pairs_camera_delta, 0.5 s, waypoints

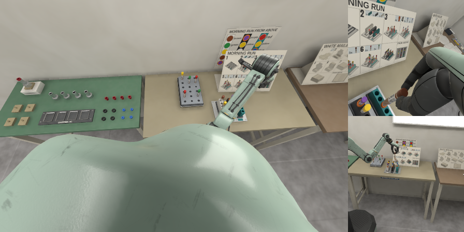R 439 -165 729, -1 44 90, 85 -48 24, 4, tips 20 39 149, 21 72 150, 8 53 84, -13 50 75. Base. Camera 853, 0 -43 -90

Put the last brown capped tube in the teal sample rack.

position x=+41 y=+51 z=+48 rotation rx=+0.0 ry=+0.3 rz=+0.0 grip=-4 thumb thumb_x=+0 thumb_y=+3 thumb_z=-1 index index_x=+0 index_y=-2 index_z=+0 middle middle_x=+0 middle_y=+0 middle_z=+0 ring ring_x=+0 ring_y=+0 ring_z=+0
